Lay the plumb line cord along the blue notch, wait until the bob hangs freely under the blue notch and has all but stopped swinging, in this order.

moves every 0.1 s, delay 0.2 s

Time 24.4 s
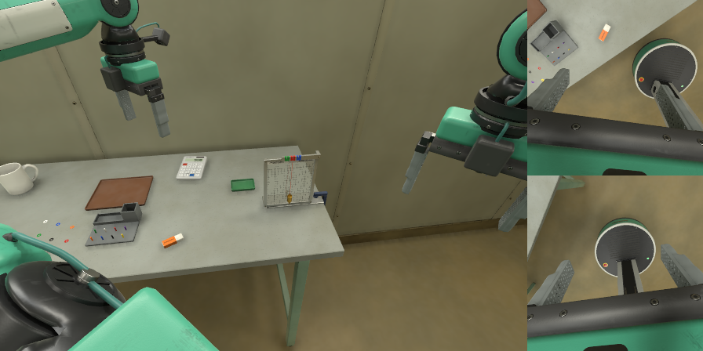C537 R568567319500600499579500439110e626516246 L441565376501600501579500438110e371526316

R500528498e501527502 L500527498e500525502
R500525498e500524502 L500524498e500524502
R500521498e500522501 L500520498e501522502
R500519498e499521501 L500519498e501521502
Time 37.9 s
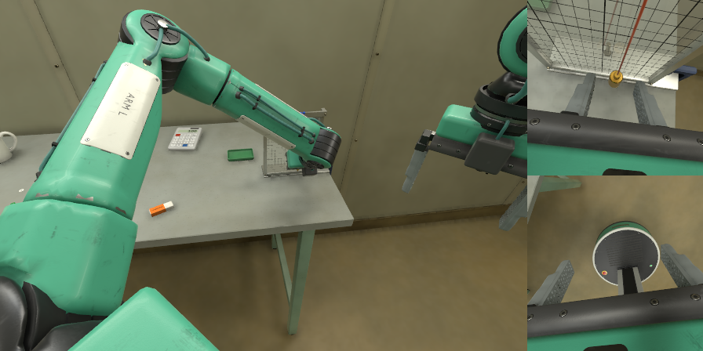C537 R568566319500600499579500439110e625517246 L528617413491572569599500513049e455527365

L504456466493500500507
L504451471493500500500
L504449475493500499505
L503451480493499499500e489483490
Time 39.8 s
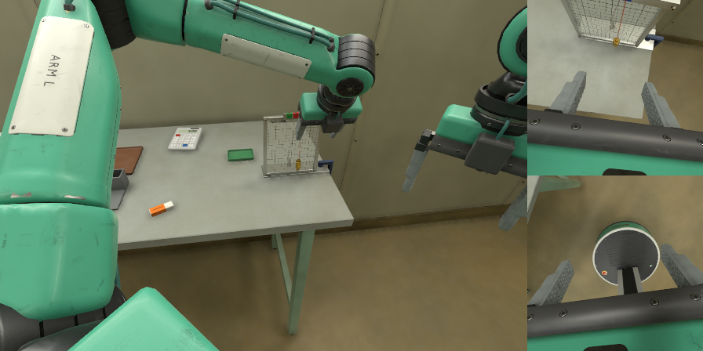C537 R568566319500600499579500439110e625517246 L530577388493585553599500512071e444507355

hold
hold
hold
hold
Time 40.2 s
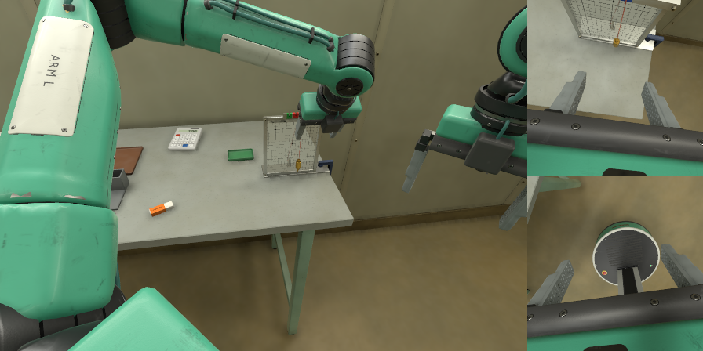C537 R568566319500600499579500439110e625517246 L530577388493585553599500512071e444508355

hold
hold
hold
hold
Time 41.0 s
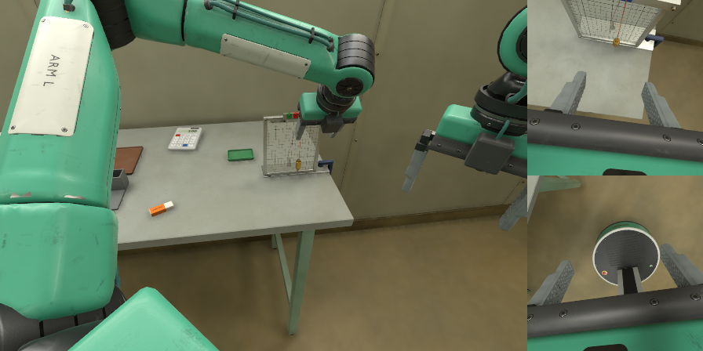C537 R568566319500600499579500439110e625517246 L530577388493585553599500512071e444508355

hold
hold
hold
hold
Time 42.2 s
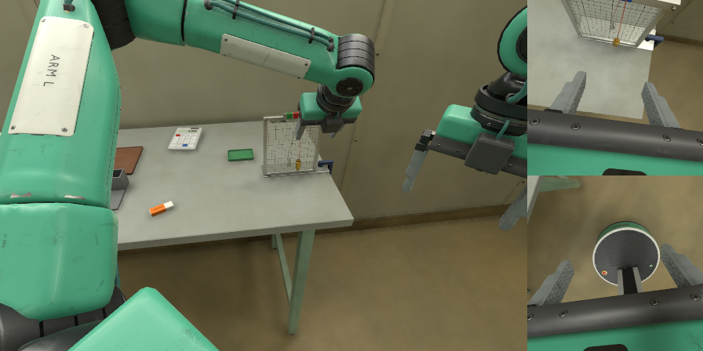C537 R568566319500600499579500439110e625517246 L530577388493585553599500512071e444508355

hold
hold
hold
hold
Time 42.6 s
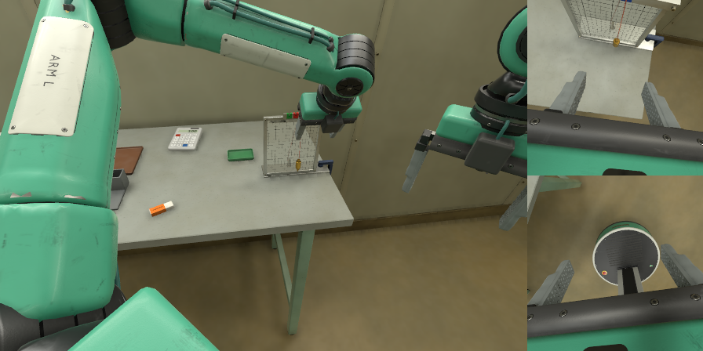C537 R568566319500600499579500439110e625517246 L530577388493585553599500512071e444508355

done
